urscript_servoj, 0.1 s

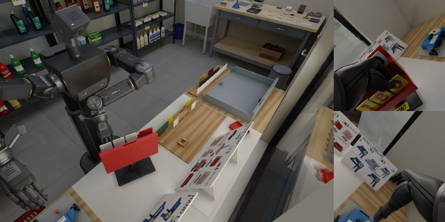R joints -20 128 19 76 125 -57 0, 551 -462 403, 0 0 -100, 100 0 0, 81, tips 13 -10 103, 18 89 104, 3 90 105, -11 90 102, -24 88 86. L joints 95 -1 -99 107 42 -77 94, 435 -179 192, 19 -10 -98, -89 41 -22, 2, tips 13 -32 105, 21 -47 106, 6 -47 106, -8 -36 47, -18 -35 43. Torso joints 762. Base. Camera 970 -412 937, -43 56 -70, 78 62 2
servoj([-0.3408, 2.2257, 0.3281, 1.3277, 2.1832, -0.9890, -0.0010]) # right
rq_move(0) # right
set_thumb([0.013, -0.010, 0.103]) # right
set_index([0.018, 0.089, 0.104]) # right
set_middle([0.003, 0.090, 0.105]) # right
set_ring([-0.011, 0.090, 0.102]) # right
set_little([-0.024, 0.088, 0.086]) # right
servoj([1.6663, -0.0256, -1.7327, 1.8611, 0.7298, -1.3476, 1.6414]) # left
rq_move(247) # left
set_thumb([0.013, -0.032, 0.105]) # left
set_index([0.021, -0.047, 0.106]) # left
set_middle([0.006, -0.047, 0.106]) # left
set_ring([-0.008, -0.036, 0.047]) # left
set_little([-0.018, -0.035, 0.043]) # left
set_torso([0.762])
set_base([0.000, 0.000, 0.0000])

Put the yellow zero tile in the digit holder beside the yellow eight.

servoj([-0.3402, 2.2271, 0.3296, 1.3244, 2.1850, -0.9924, -0.0026]) # right
servoj([1.7445, -0.0300, -1.6720, 1.7974, 0.9688, -1.3317, 1.5292]) # left
rq_move(236) # left
set_thumb([0.013, -0.029, 0.105]) # left
set_index([0.021, -0.049, 0.106]) # left
set_middle([0.006, -0.049, 0.106]) # left
set_torso([0.761])
